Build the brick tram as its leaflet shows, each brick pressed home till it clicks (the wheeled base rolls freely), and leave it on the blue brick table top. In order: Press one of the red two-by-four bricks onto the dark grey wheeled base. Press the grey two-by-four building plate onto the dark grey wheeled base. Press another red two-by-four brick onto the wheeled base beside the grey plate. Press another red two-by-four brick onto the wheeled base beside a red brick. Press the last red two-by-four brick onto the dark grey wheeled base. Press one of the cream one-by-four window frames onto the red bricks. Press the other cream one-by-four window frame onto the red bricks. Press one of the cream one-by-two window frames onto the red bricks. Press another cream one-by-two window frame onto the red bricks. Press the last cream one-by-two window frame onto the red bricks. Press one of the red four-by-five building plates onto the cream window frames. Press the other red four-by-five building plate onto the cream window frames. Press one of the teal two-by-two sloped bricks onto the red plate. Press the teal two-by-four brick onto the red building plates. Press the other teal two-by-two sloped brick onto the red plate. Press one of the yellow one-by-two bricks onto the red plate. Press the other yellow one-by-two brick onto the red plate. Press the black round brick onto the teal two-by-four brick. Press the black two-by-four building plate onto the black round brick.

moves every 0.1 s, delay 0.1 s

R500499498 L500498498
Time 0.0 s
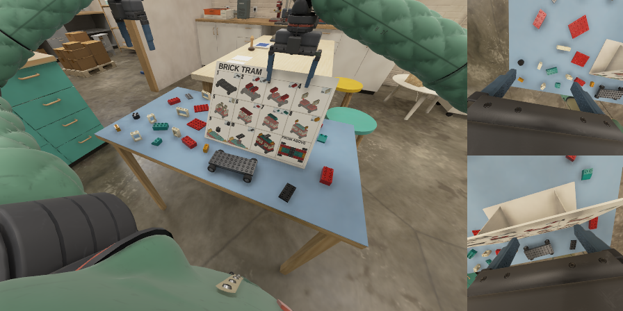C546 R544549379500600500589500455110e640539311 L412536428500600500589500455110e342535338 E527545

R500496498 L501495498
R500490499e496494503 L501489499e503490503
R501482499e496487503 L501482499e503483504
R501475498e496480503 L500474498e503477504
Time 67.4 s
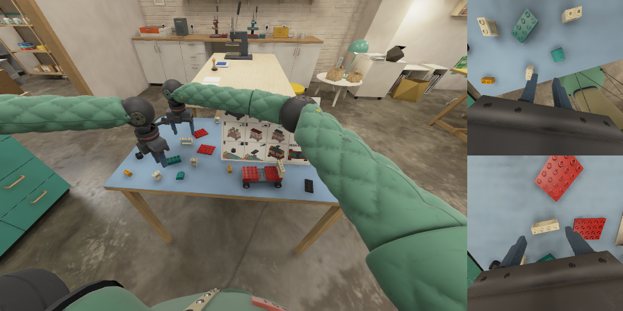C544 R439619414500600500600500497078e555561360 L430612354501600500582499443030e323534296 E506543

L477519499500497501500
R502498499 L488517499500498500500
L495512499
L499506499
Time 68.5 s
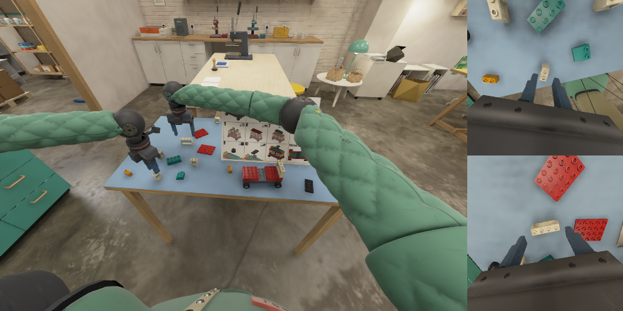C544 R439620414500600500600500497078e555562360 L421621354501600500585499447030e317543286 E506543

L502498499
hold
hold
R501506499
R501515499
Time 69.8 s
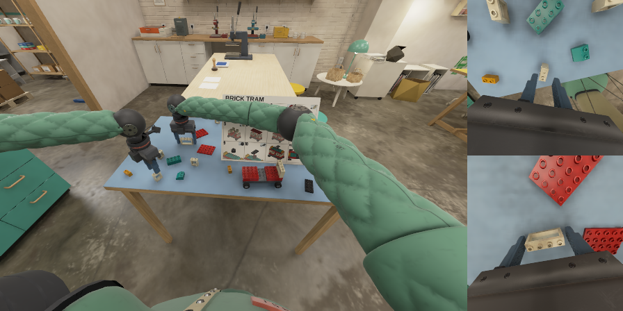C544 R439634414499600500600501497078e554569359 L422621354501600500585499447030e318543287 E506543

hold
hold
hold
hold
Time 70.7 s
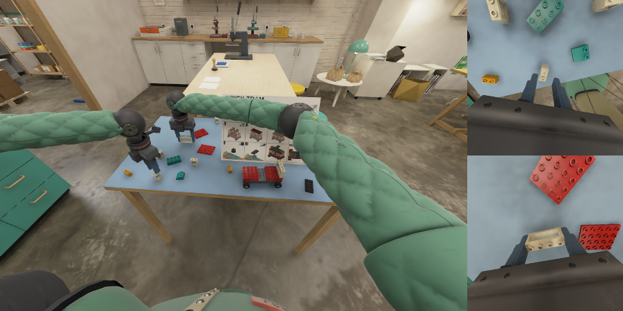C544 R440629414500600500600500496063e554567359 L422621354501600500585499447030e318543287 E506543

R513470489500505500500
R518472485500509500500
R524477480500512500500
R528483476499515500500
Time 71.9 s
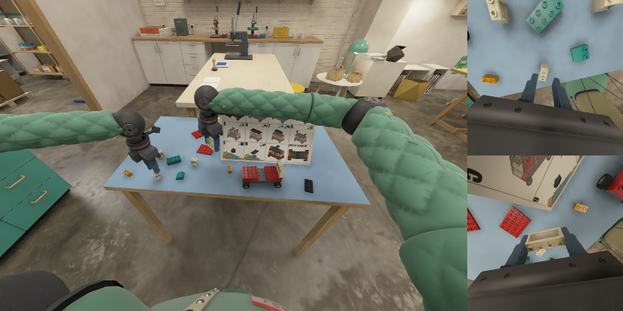C544 R480613381499600501559501419063e602560355 L421621354501600500585499447030e317543287 E506543

R550500459499532500500
R549500460499529500500
R545501463499524499500
R540502466499519499500
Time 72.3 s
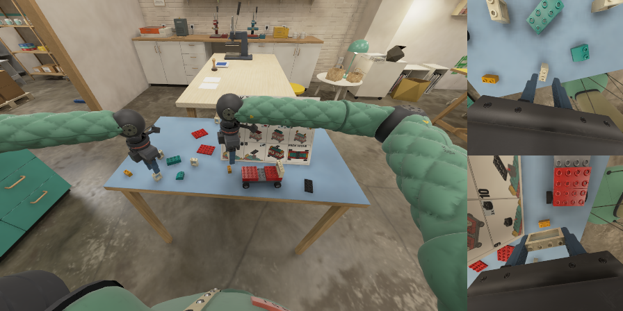C544 R500613364499600501519501402063e623562346 L421621355501600500585499447030e317543287 E506543

R531504474499513500500
R522506482499508500500
R512508490
R504508496500501500500
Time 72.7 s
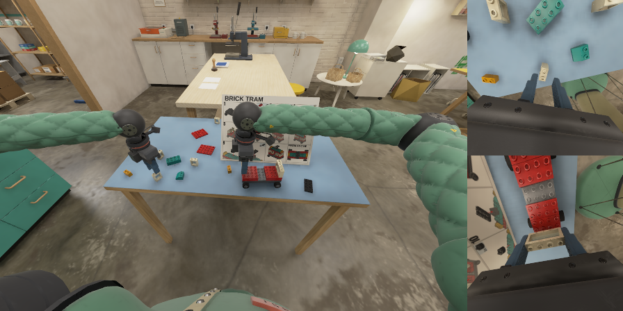C544 R512616355500600500502500400063e636564339 L421621355501600500585499447030e316543287 E506543

R501505498
R501501499
R501499499
hold
hold
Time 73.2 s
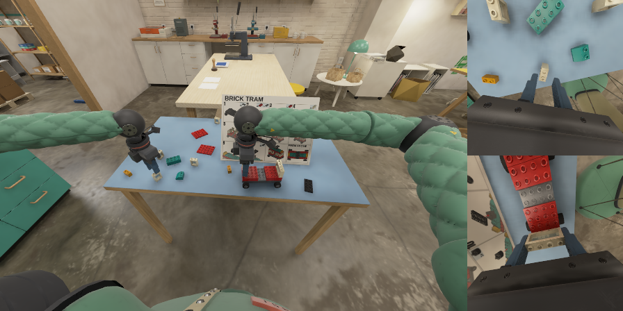C544 R512618354500600500502500400063e637566338 L421621355501600500585499447030e316543287 E506543

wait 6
R500501498
R500503498500499500500
R500504498
R501503499
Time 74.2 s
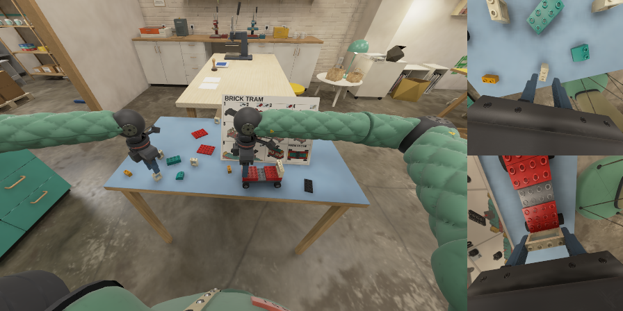C544 R512619354500600500502500400063e637566338 L421621355501600500585499447030e316543287 E506543

R501502499
R501502499
hold
hold
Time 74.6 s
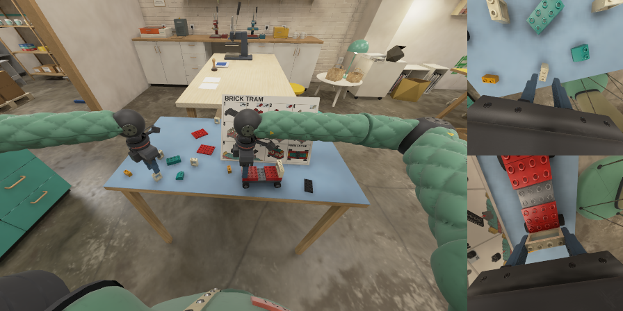C544 R512620354500600500502500400063e637567338 L421621355501600500585499447030e316543287 E506543

R500501499
R500503499
R501506499
R501508499
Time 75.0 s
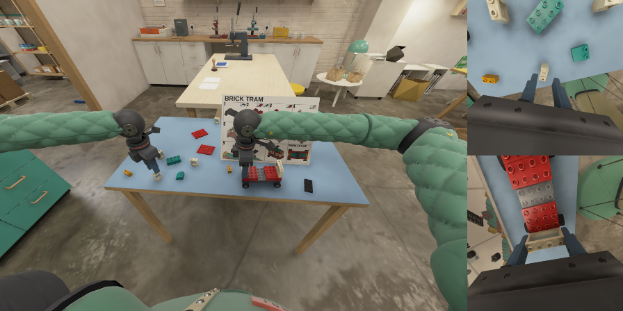C544 R512621354500600500502500400063e637568338 L421621355501600500585499447030e317543287 E506543

R501507499
hold
hold
R501503499 L500506500
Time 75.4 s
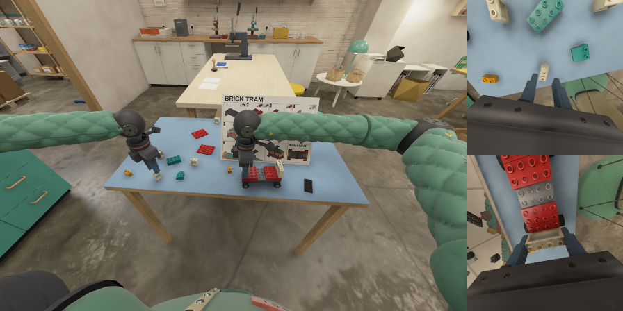C544 R512621355500600500502500400063e637568339 L421621355501600500585499447030e317543287 E506543

R501500499 L500514500
R501499499 L500523500500501501500e503510509
L500526499
L500521499
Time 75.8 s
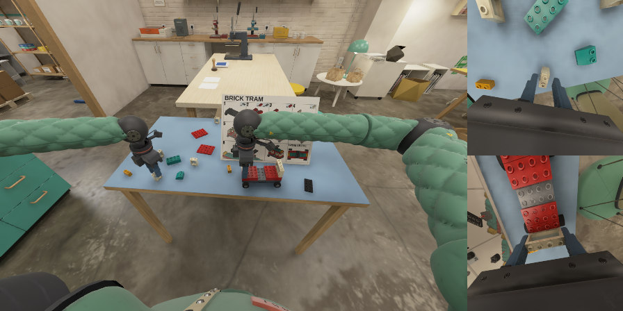C544 R512620354500600500502500400063e637567338 L420628355500600500584500446030e317544288 E506543

L500513499
L500505498
hold
hold
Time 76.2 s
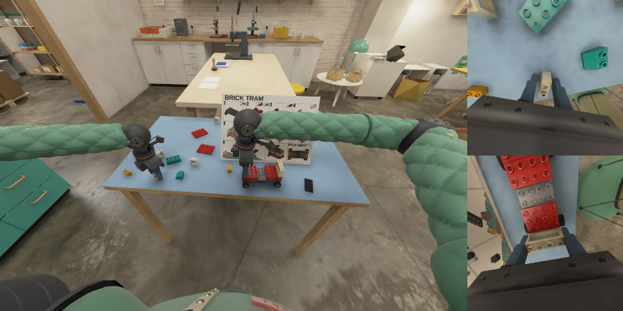C544 R512620354500600500502500400063e637567338 L420633355500600500584500446030e317546289 E506543

R501499499500500500510 L501499499500500500470
hold
hold
hold
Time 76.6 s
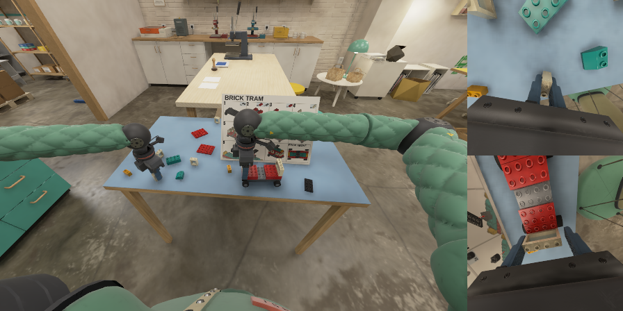C544 R512620354500600500502500400073e637568338 L420633355500600500584500446014e317546289 E506543

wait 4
L500499499
hold
hold
hold
R501491499 L501490499
R500481499 L501480500
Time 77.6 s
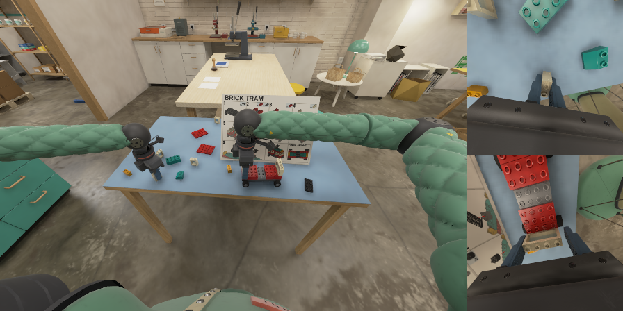C544 R512620354500600500502500400073e637568338 L420633355500600500584500446014e317546289 E506543

R500471499 L504468500
R499465500500499500460 L507461499
R496463505500497500460 L512459499500502500500e506485510
R491465511500494500460 L517463500500505500500
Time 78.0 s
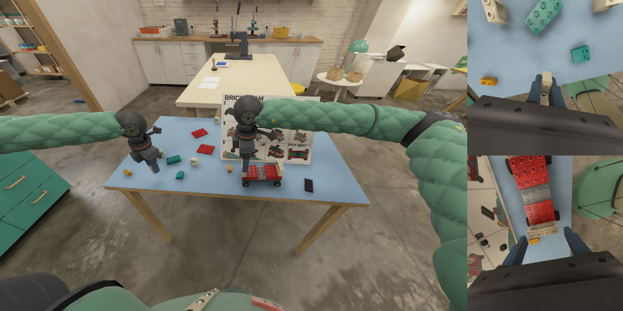C544 R512608355500600500503500400065e636562339 L422620355500600500584500446014e317545288 E506543

R483465519500489500475 L523468501500506500500
R477464526500485500500 L527475501500506500500
R471464532500480500500 L531480501500507500500
R468465535501476500500e462480519 L535484500500508500500
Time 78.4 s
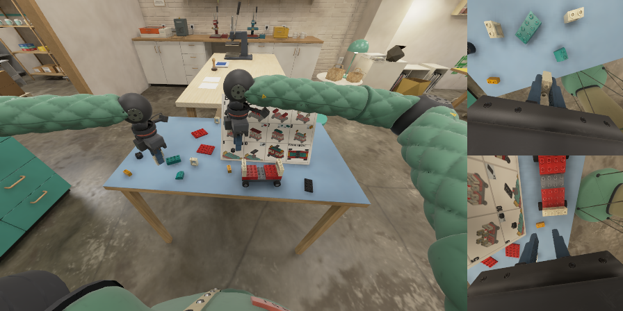C544 R503594364500600499521499402029e629554344 L431608356500600500579500439014e320538295 E506543

R467467537501473500500 L543489500500510500500
R467468538501472500500 L551492500500512500500e534480550
R466469538500471500500 L558495501500514500500e543478556
R465468539500470500500 L564497502500516500500e550481559
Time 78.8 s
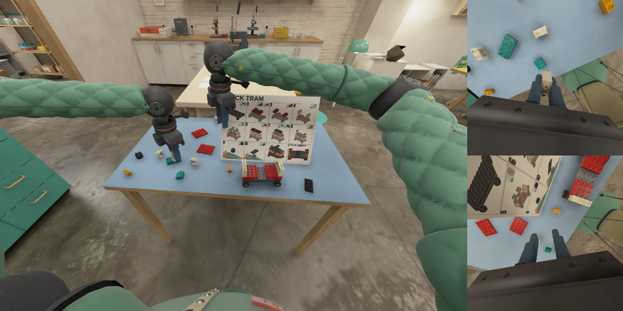C544 R489581380500600499557499418029e613546351 L450604356499600500568500427014e332530312 E506543

R466470538501471501500e454474511 L564500502500517499500e553486555
R466470538501473501500e455469508 L564499502500517499500e555489551
R467468536501476500500e453476507 L565498501501518499500e559491549
R468471534501479500500e451486507 L566499501501518499500e561494546
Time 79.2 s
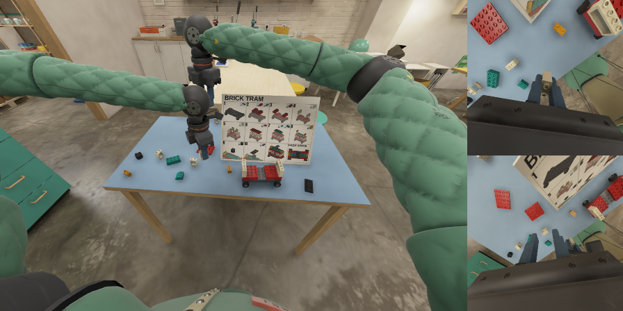C544 R474568396500600499585499448029e594534355 L477604357499600500548500412014e353522334 E506543

R474476529501484501500 L564499502500517499500e561499541
R480481523501489501500 L564498503500517500500e561500537
R488487516501494500500 L564499503500516500500e561501533
R493492509501497500500 L563500502501514499500e560503528
